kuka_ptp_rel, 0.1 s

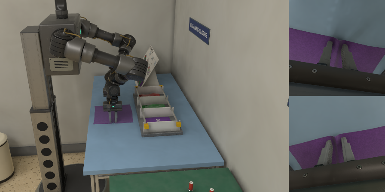R joints 73 7 -125 117 -63 -31 108, 301 -107 814, 0 0 -100, -100 1 0, 22. L joints 71 9 -122 116 -66 -32 105, 302 107 813, 0 0 -100, 100 -2 0, 22. Torso joints 836. Base. Camera 275 -1632 1662, 13 90 -41, 99 -13 1

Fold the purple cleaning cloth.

R: PTP_REL {A1 -0.01, A2 0.06, A3 -0.05, A4 0.10, A5 -0.04, A6 -0.08, A7 0.01}
R: GRIP(12.1)
L: PTP_REL {A1 -0.01, A2 -0.06, A3 0.00, A4 -0.01, A5 -0.05, A6 0.02, A7 0.06}
L: GRIP(12.5)
